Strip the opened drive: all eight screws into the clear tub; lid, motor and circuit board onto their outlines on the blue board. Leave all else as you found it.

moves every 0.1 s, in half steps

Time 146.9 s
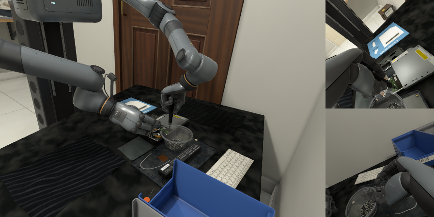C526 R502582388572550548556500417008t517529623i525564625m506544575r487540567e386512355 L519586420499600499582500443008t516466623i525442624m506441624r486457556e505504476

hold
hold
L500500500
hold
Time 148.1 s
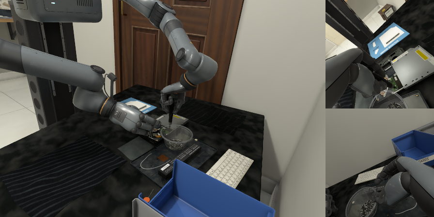C526 R502582388572550548556500417008t517529623i525564625m506544575r487540567e386512355 L519586419499600499582500443008t516466623i525442624m506441624r486457556e505503476

L497502497
L500506500
hold
hold
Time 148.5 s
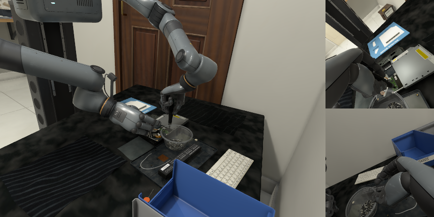C526 R502582388572550548556500417008t517529623i525564625m506544575r487540567e386512355 L519586419499600500582500443008t516466623i525442624m506441624r486457556e504504475

hold
hold
hold
L500502503497480500500
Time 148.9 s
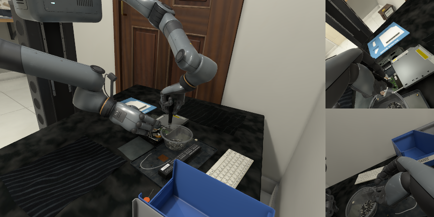C526 R502582388572550548556500417008t517529623i525564625m506544575r487540567e386512355 L519586419499600499583500445008t516466623i525442624m506441624r486457556e504504475

L501504504497458500500e513502532
L501504504499430501500
L499502501499404501500
L497502503500394500500e519512606
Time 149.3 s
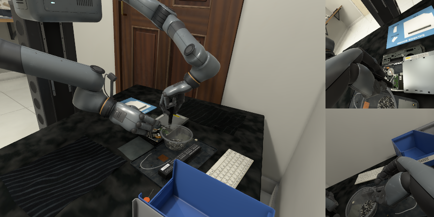C526 R502582388572550548556500417008t517529623i525564625m506544575r487540567e386512355 L519587420500600498600500500008t516466623i525442624m506441624r486457556e508505488

L497500503500392500500
L496500499500390500500
L496502496500392500500
L496502496499396499500
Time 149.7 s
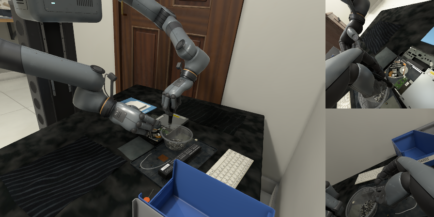C526 R502582388572550548556500417008t517529623i525564625m506544575r487540567e386512355 L518587419502600499568499573008t516466623i525442624m506441624r486457556e508507511

L496502496499400499500
L497502497499408499500e467526565
L500500500499414499500
L503500500499412499500e438566540
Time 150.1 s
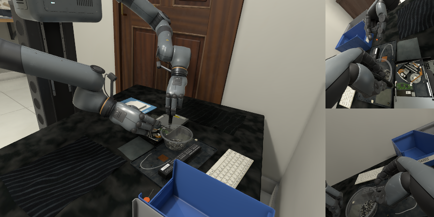C526 R502582388572550548556500417008t517529623i525564625m506544575r487540567e386512355 L518586419502600501506499600008t516466623i525442624m506441624r486457556e502511525

L506502500499408499500
L503502500500400497500
L500502500500394497500
L499502499501390496500
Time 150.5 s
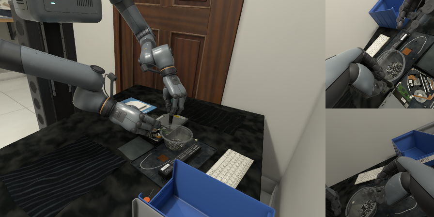C526 R502582388572550548556500417008t517529623i525564625m506544575r487540567e386512355 L518586418501600501444499583008t516466623i525442624m506441624r486457556e484530526

L499502499501390496500
L499504499501390496500
L499504499503392497500
L499504499504390499500e474512396
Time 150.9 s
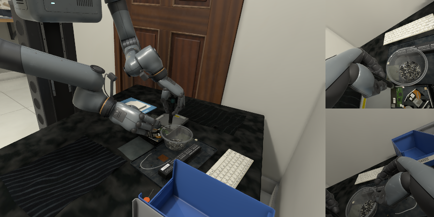C526 R502582388572550548556500417008t517529623i525564625m506544575r487540567e386512355 L518585418499600501400499505008t516466623i524442624m506441624r486457556e467542508

L499504499503392497500e510492404
L500498500503412497500
L501490501503440500500e499490438
L501490501501502501500e510496501
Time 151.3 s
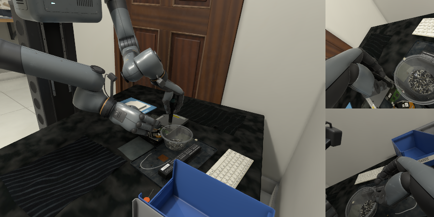C526 R502582388572550548556500417008t517529623i525564625m506544575r487540567e386512355 L519584418499600502412500453008t516466623i525442624m506441624r486457556e468540491

L501494499501570501500e518502565
L501498501501604504500
L500498500500612506500
L500498497499614504500
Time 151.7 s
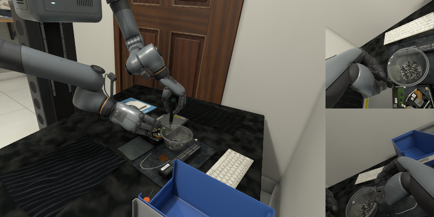C526 R502582388572550548556500417008t517529623i525564625m506544575r487540567e386512355 L519584418498600504403497526008t516466623i525442624m506441624r486457556e473539509

L500498497499612504500e559458591
L501496501497614506500
L500496503494612506500
L501496501493608504500m500519489e584414543
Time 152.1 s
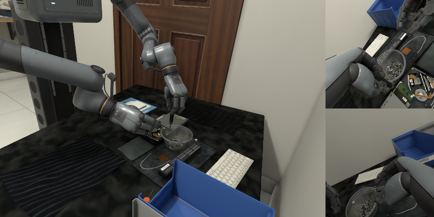C526 R502582388572550548556500417008t517529623i525564625m506544575r487540567e386512355 L519584418499600504454496589008t516466623i525442624m506441624r486457556e487528525

L504498501494604503500
L503496500496598504500
L499496496496594504500
L494496494496594504500
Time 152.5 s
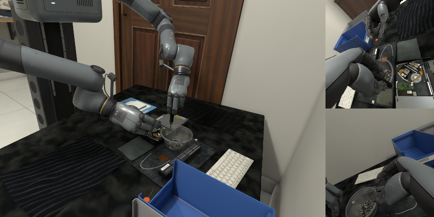C526 R502582388572550548556500417008t517529623i525564625m506544575r487540567e386512355 L519585418500600502525498597008t516466623i525442624m506441624r486457556e504510524

L494496497496594504500
L497496500496600504500
L500498503494606506500
L503500503494610506500
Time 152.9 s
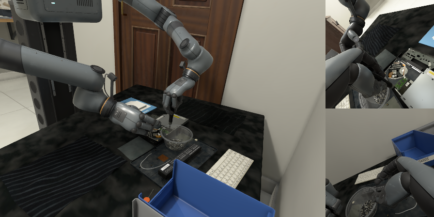C526 R502582388572550548556500417008t517529623i525564625m506544575r487540567e386512355 L519585419499600500584501554008t516466623i525442624m506441624r486457556e509507508

L501500501494612503500
L501498501496612501500
L500498500497612500500e488476390
L500498500496610499500
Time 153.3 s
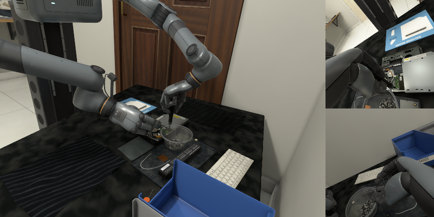C526 R502582388572550548556500417008t517529623i525564625m506544575r487540567e386512355 L519586420497600499599502483008t516466623i525442624m506441624r486457556e507504484

L500500500497582497500
L499504501500552497500
L499504504500526497500
L499502501
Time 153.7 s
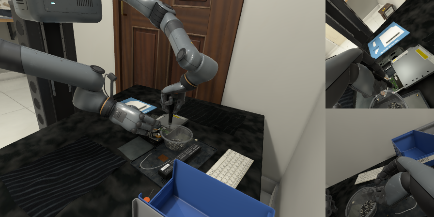C526 R502582388572550548556500417008t517529623i525564625m506544575r487540567e386512355 L519586420499600498582500443008t516466623i525442624m506441624r486457556e505503477

L500502500
hold
L500500497
L499500499
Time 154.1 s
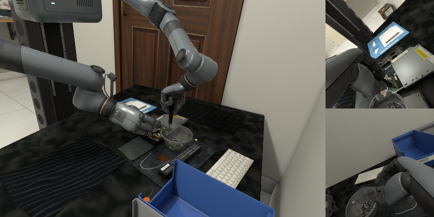C526 R502582388572550548556500417008t517529623i525564625m506544575r487540567e386512355 L519586420499600498582500443008t516466623i525442624m506441624r486457556e505503476

hold
hold
hold
hold
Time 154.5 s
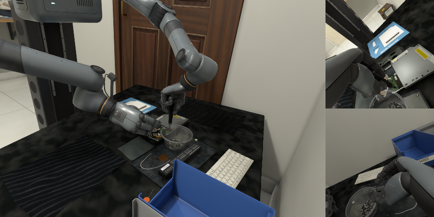C526 R502582388572550548556500417008t517529623i525564625m506544575r487540567e386512355 L519586420499600498582500443008t516466623i525442624m506441624r486457556e505503476

L501502501499480501500
L501504501499456501500e510502527
L500504503500428500500
L497502503500406500500
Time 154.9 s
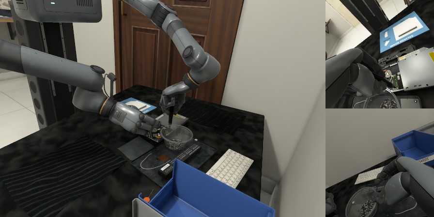C526 R502582388572550548556500417008t517529623i525564625m506544575r487540567e386512355 L519587420500600497598500480008t516466623i524442624m506442624r486457556e507504483

L497500503500394500500e516512606
L497500500500390500500
L496500499500390500500
L494502497500390500500e495500608
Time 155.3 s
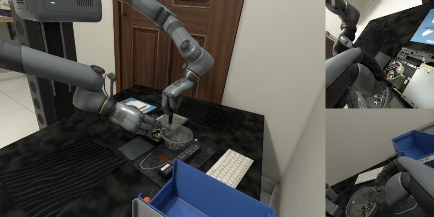C526 R502582388572550548556500417008t517529623i525564625m506544575r487540567e386512355 L518587420502600498582499558008t516466623i524442624m506442624r486457556e509506506

L496502496499394499500
L496502496499402499500e480508581
L497500497499410499500e465532567
L501500499499414499500
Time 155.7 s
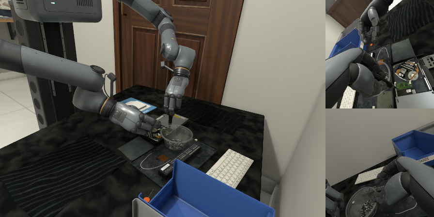C526 R502582388572550548556500417008t517529623i525564625m506544575r487540567e386512355 L518586419503600500523499597008t516466623i524442624m506442624r486457556e505509523

L504502501499412499500e441564540
L504502501499408499500
L503502500500400497500
L501502499501392496500
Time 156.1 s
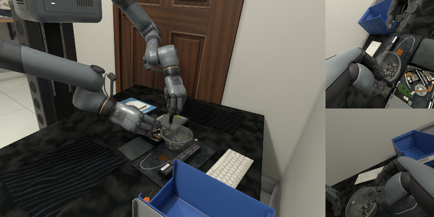C526 R502582388572550548556500417008t517529623i525564625m506544575r487540567e386512355 L518586418501600501454499589008t516466623i524442624m506442624r486457556e490524528

L499502499501388496500
L499502499501388496500
L499502499501390496500
L499504499503388497500
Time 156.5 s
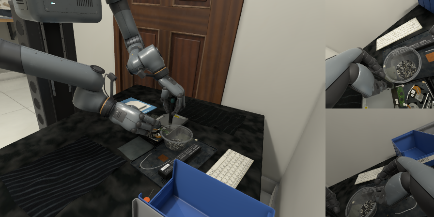C526 R502582388572550548556500417008t517529623i525564625m506544575r487540567e386512355 L519585418500600502403500525008t516466623i524442624m506442624r486457556e471540514

L500504500503390497500e468514396
L500502500503392497500e489496397
L500498500503412497500
L500492500503440500500
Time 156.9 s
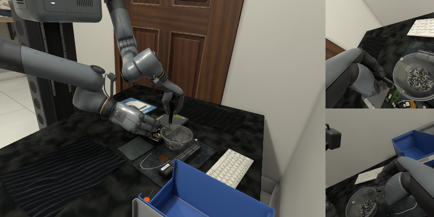C526 R502582388572550548556500417008t517529623i525564625m506544575r487540567e386512355 L519585418499600502410500457008t516466623i524442624m506442624r486457556e466541493

L501490501501502501500
L503492500503570503500e523504568
L501498501501604504500e539498603
L500498500500612506500
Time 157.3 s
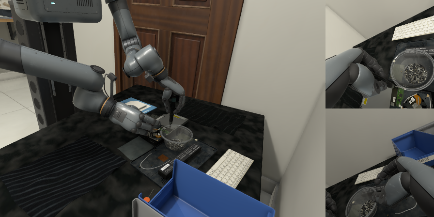C526 R502582388572550548556500417008t517529623i525564625m506544575r487540567e386512355 L519584418498600504400499495008t516466623i525442624m506442624r486457556e470541502

L500498497500614506500
L500498497497612506500e559458591
L501498501494614506500
L501498504494612506500
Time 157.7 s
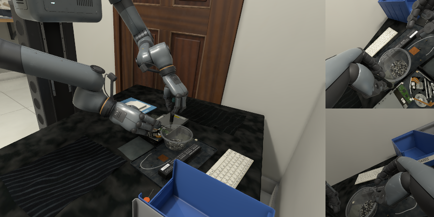C526 R502582388572550548556500417008t517529623i525564625m506544575r487540567e386512355 L519584418499600505438496578008t516466623i525442624m506442624r486457556e482532522

L503496503494608503500
L503496500494602503500
L501496499494596506500
L497496497494594506500
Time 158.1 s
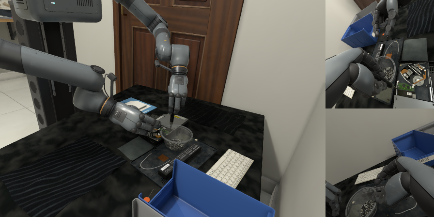C526 R502582388572550548556500417008t517529623i525564625m506544575r487540567e386512355 L519585418500600502509498600008t516466623i525442624m506442624r486457556e499515526

L494496494496596504500
L494498497496596504500
L497498500496598504500
L500498503494604506500
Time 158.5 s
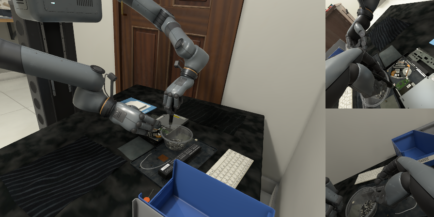C526 R502582388572550548556500417008t517529623i525564625m506544575r487540567e386512355 L519585419500600500573500569008t516466623i525442624m506442624r486457556e507508513

L503498503494610506500
L503498503496614504500
L501498501496612501500
L499498501496614499500
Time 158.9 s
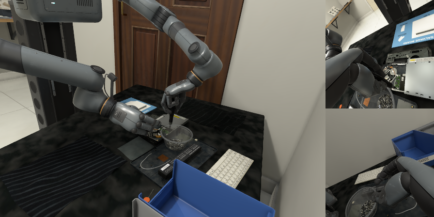C526 R502582388572550548556500417008t517529623i525564625m506544575r487540567e386512355 L520585419497600498600503492008t516466623i525442624m506442624r486457556e507507490

L499500501496608499500e484480408
L499502501499580499500
L499502501500548497500
L499504501500522497500
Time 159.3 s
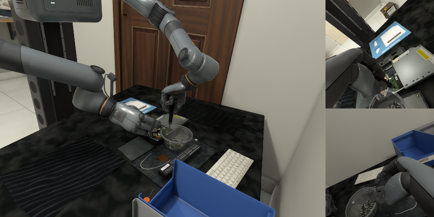C526 R502582388572550548556500417008t517529623i525564625m506544575r487540567e386512355 L519586420498600498583501444008t516466623i525442624m506442624r486457556e505504477

hold
L500502500
hold
hold
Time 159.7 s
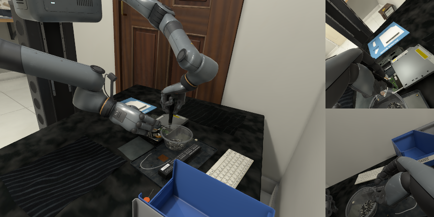C526 R502582388572550548556500417008t517529623i525564625m506544575r487540567e386512355 L520586420498600498582501443008t516466623i525442624m506442624r486457556e504504477

hold
L500500500
hold
hold
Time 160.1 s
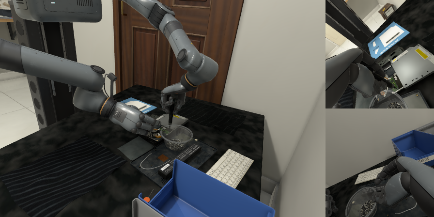C526 R502582388572550548556500417008t517529623i525564625m506544575r487540567e386512355 L520586420498600498582501443008t516466623i525442624m506442624r486457556e504504476

hold
L500502500
L500504500
L500504500
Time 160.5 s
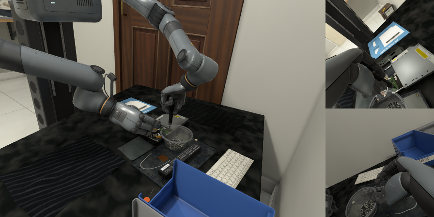C526 R502582388572550548556500417008t517529623i525564625m506544575r487540567e386512355 L520587420498600498582501443008t516466623i525442624m506442624r486457556e504504476

hold
hold
hold
hold
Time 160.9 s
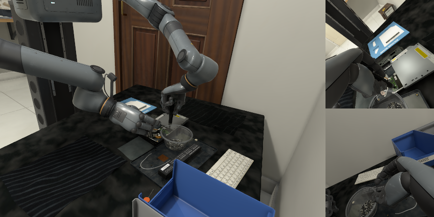C526 R502582388572550548556500417008t517529623i525564625m506544575r487540567e386512355 L520587420498600498582501443008t516466623i525442624m506442624r486457556e504504476

L500502500500482500500
L499502501500458500500
L499502504500428500500
L497502503500404500500e521516585
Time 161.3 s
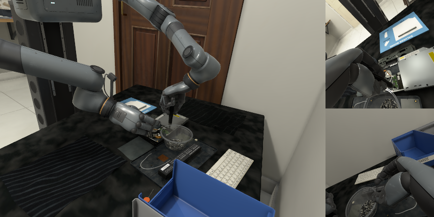C526 R502582388572550548556500417008t517529623i525564625m506544575r487540567e386512355 L519587420499600497598500480008t516466623i524442624m506442624r486457556e506506483

L499502501500394500500
L497502500500392500500
L496500499500390500500e498512613
L494500497500390500500
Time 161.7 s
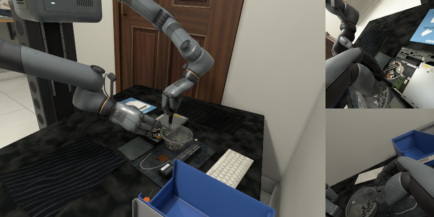C526 R502582388572550548556500417008t517529623i525564625m506544575r487540567e386512355 L518586419502600498582499557008t516466623i524442624m506442624r486457556e508509506

L494500497500394500500
L494502497500398500500e474516584
L497502497499406499500e458536568
L501500499499412499500
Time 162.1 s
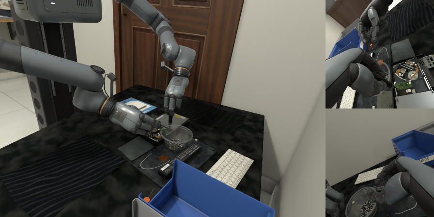C526 R502582388572550548556500417008t517529623i525564625m506544575r487540567e386512355 L518586419503600500523499597008t516466623i524442624m506442624r486457556e502513523

L503500500499410499500e432564535
L504502499499404499500
L503502500500396497500
L500502500500394497500
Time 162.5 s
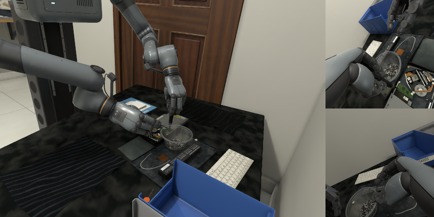C526 R502582388572550548556500417008t517529623i525564625m506544575r487540567e386512355 L518585418502600502452499588008t516466623i524442624m506442624r486457556e486528527

L499502499500390497500
L499504499501390496500
L499504499501390496500
L499504499503390497500e452524403
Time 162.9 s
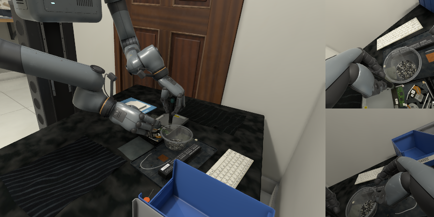C526 R502582388572550548556500417008t517529623i525564625m506544575r487540567e386512355 L518585418500600502403500525008t516466623i524442624m506442624r486457556e466542512

L499504499501390499500e501500408
L501502499503392497500e530484412
L503498500503412497500
L503492500501442499500
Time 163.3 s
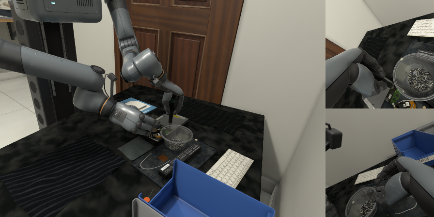C526 R502582388572550548556500417008t517529623i525564625m506544575r487540567e386512355 L519585418499600502410500457008t516466623i524442624m506442624r486457556e468540493

L501490501501502501500e509498503
L501492501501568501500e522502569
L501498504501604504500e526500604
L500498503500612506500
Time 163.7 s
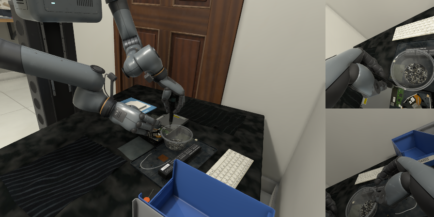C526 R502582388572550548556500417008t517529623i525564625m506544575r487540567e386512355 L519584418499600504400499505008t516466623i525442624m506442624r486457556e471540503

L500498500499614504500
L500498497497612503500e559456594
L500498500496612504500
L501496501496612504500
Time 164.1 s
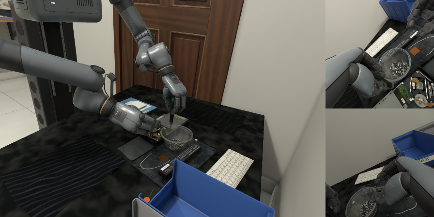C526 R502582388572550548556500417008t517529623i525564625m506544575r487540567e386512355 L519584418500600504429497571008t516466623i525442624m506442624r486457556e483532522

L501496501496608504500
L503496500496600504500
L501496499496594504500
L500496497496594504500
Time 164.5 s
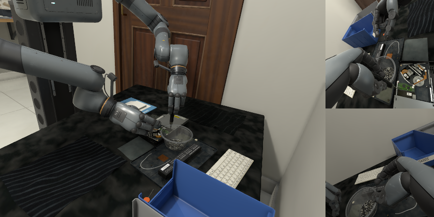C526 R502582388572550548556500417008t517529623i525564625m506544575r487540567e386512355 L519585419501600502507498600008t516466623i525442624m506442624r486457556e500514526

L496496496496592504500
L496496499496592504500
L497496500496592504500
L499496501496600504500
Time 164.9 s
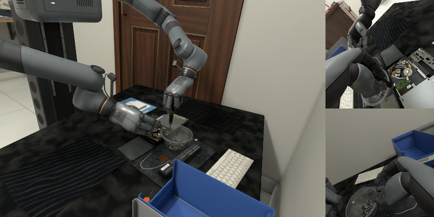C526 R502582388572550548556500417008t517529623i525564625m506544575r487540567e386512355 L519585419500600500569500572008t516466623i525442624m506442624r486457556e508507515

L501498501496606504500
L503500503497610503500
L501500501497612503500
L500498500497614500500e492476383
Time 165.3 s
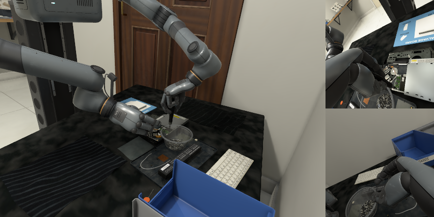C526 R502582388572550548556500417008t517529623i525564625m506544575r487540567e386512355 L519586420497600498600503498008t516466623i525442624m506442624r486457556e508506492

L500498500499610499500
L503498500499590499500
L500502500499558499500
L499504501500528497500
